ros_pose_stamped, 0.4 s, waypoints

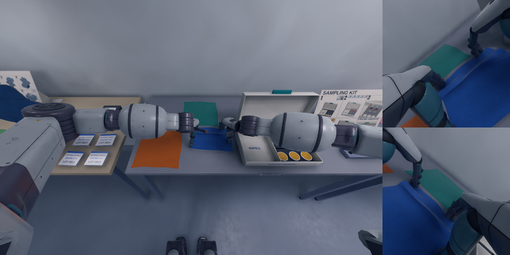R 623 -214 23, 5 0 -100, 97 22 5, 83, tips 21 6 153, 30 110 155, 6 110 154. L 612 -13 24, -5 1 -100, -98 20 5, 119, tips 21 13 152, 30 -130 153, 6 -131 155. Base. Head 0 50. Camera 133 0 672, 64 0 -77, 0 -100 0
right_pose: {position: {x: 0.6229, y: -0.2142, z: 0.0231}, orientation: {x: 0.623, y: 0.782, z: 0.017, w: 0.017}}
right_gripper: {position: 0.0834}
right_thumb: {thumb_x: 0.0213, thumb_y: 0.0061, thumb_z: 0.1535}
right_index: {index_x: 0.0301, index_y: 0.1098, index_z: 0.1548}
right_middle: {middle_x: 0.0056, middle_y: 0.1100, middle_z: 0.1542}
left_pose: {position: {x: 0.6123, y: -0.0125, z: 0.0241}, orientation: {x: 0.633, y: -0.774, z: -0.019, w: 0.014}}
left_gripper: {position: 0.1190}
left_thumb: {thumb_x: 0.0212, thumb_y: 0.0135, thumb_z: 0.1519}
left_index: {index_x: 0.0302, index_y: -0.1297, index_z: 0.1534}
left_middle: {middle_x: 0.0060, middle_y: -0.1307, middle_z: 0.1549}
base: {forward: 0.0000, left: 0.0000, turn_left: 0.000}
head: {pan: 0.000, tilt: 0.873}

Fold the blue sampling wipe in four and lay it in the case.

right_pose: {position: {x: 0.6235, y: -0.2143, z: 0.0270}, orientation: {x: 0.623, y: 0.782, z: 0.018, w: 0.019}}
right_gripper: {position: 0.0836}
right_thumb: {thumb_x: 0.0214, thumb_y: 0.0065, thumb_z: 0.1536}
right_index: {index_x: 0.0301, index_y: 0.1101, index_z: 0.1547}
right_middle: {middle_x: 0.0057, middle_y: 0.1102, middle_z: 0.1542}
left_pose: {position: {x: 0.6124, y: -0.0125, z: 0.0309}, orientation: {x: 0.633, y: -0.774, z: -0.021, w: 0.017}}
left_thumb: {thumb_x: 0.0213, thumb_y: 0.0135, thumb_z: 0.1521}
left_index: {index_x: 0.0301, index_y: -0.1292, index_z: 0.1534}
left_middle: {middle_x: 0.0060, middle_y: -0.1306, middle_z: 0.1539}
base: {forward: 0.0001, left: 0.0001, turn_left: 0.000}
head: {pan: -0.002, tilt: 0.873}
